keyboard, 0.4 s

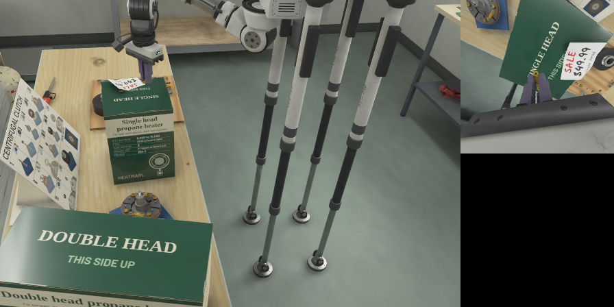R -217 685 1165, 0 100 0, -81 0 58, 9. Base. Camera 1035, 4 64 77, 100 -6 0

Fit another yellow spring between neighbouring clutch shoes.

> d15 f1 s94 q7 x9
